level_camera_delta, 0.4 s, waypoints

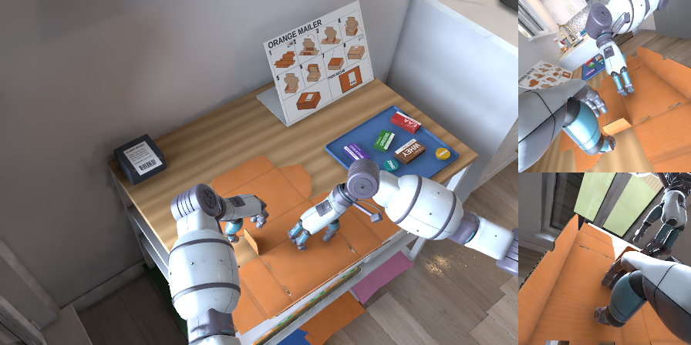R 172 1173 664, -1 100 0, -95 0 -30, 53, tips 21 22 153, 30 95 154, 6 95 154. L -22 1094 651, 4 100 5, -77 6 -63, 56, tips 21 -20 153, 30 -96 155, 6 -96 154. Base. Camera 1996, 1 79 61, 100 -1 0

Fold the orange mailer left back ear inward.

R503524500501499497502t500498501i501500500m500500500 L506540512489501501489t500494500i500507500m500507500 B500500500
